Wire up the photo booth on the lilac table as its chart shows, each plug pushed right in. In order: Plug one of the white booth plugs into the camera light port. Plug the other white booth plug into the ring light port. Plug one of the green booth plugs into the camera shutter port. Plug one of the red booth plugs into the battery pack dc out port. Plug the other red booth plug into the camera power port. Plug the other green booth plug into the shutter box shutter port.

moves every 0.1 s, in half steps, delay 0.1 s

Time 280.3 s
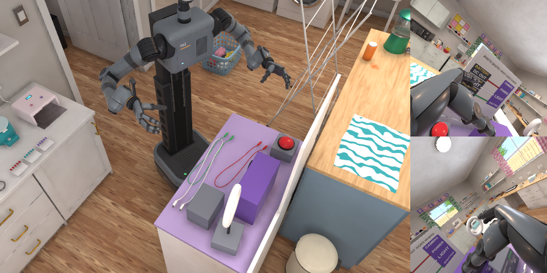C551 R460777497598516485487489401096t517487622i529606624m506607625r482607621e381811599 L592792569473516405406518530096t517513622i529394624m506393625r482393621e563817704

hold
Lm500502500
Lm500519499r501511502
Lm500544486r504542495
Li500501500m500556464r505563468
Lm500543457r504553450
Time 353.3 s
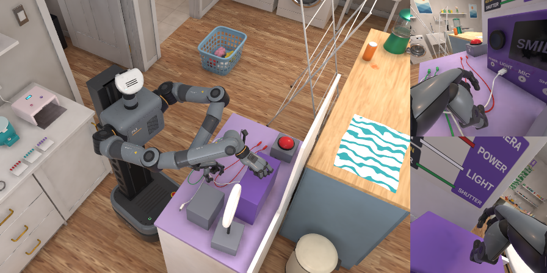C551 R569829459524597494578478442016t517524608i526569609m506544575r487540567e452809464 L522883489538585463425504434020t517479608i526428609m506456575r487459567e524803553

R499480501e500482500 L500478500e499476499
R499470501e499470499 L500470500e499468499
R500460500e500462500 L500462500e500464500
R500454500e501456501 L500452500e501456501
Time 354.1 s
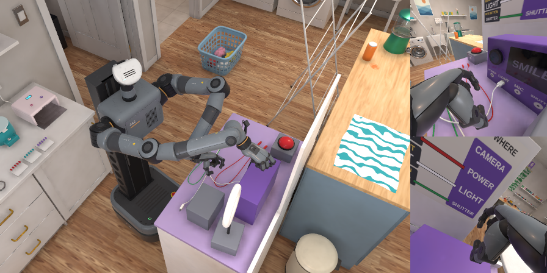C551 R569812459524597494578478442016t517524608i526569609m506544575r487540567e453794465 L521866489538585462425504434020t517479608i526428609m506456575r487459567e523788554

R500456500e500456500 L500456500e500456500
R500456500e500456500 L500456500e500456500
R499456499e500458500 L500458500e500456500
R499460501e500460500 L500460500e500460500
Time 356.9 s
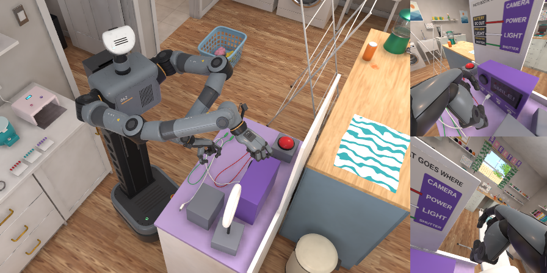C551 R559774443523597492572478434016t517524608i526569609m506544575r487540567e443754460 L515828478534585459419504442020t517479608i526428609m506456575r487459567e523748541

B500500446
R501498507 B500500459
B500500477
R507500507 L507500504
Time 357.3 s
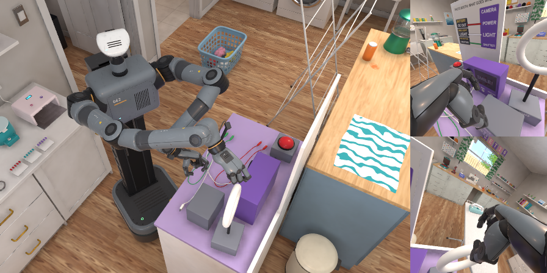C551 R536774417521597488559478422016t517524608i526569609m506544575r487540567e427754455 L498828459526585454410505457020t517479608i526428609m506456575r487459567e519748522

R508500506
hold
hold
hold
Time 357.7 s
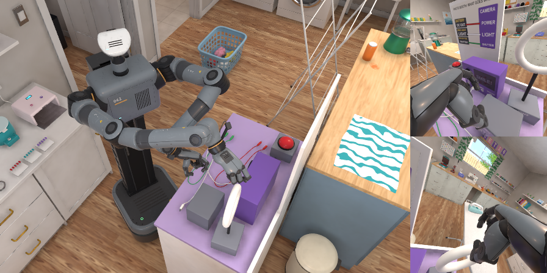C551 R537774418521597488559478422016t517524608i526569609m506544575r487540567e426754455 L499828459526585453410504457020t517479608i526428609m506456575r487459567e519748521

hold
hold
hold
hold
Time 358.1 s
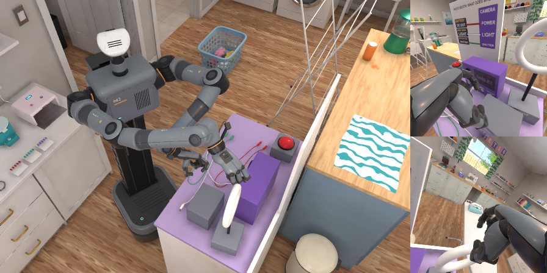C551 R536774418521597488559478422016t517524608i526569609m506544575r487540567e426754455 L499828459526585453410504457020t517479608i526428609m506456575r487459567e519748521

L489516505504506499500
L476534509509514497500
L467548512511520495500
L464556515513524493500
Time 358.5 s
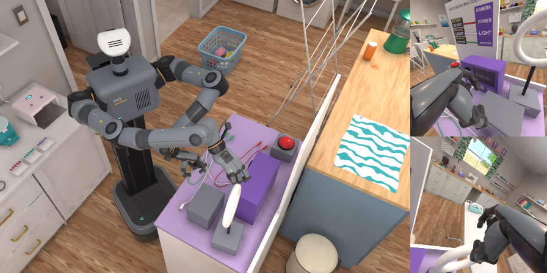C551 R537774418521597488559478422016t517524608i526569609m506544575r487540567e426754455 L496832460524586455408506462020t517479608i526428609m506456575r487459567e518749519

L460562516514528495500
L457566516516532496500
L457570516516532496500
L459572514517532495500
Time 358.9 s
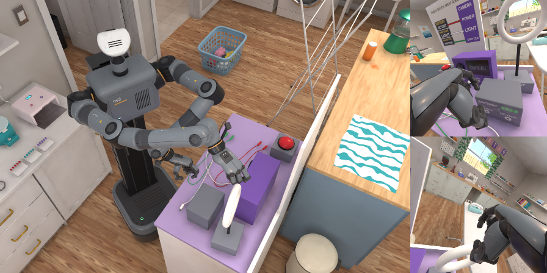C551 R537774418521597488559478422016t517524608i526569609m506544575r487540567e426754455 L487846464519590460402513483020t517479608i526428609m506456575r487459567e513755513

L459574509516532493500
L460576502514532495500
L466578493513530496500
L475578485511526497500
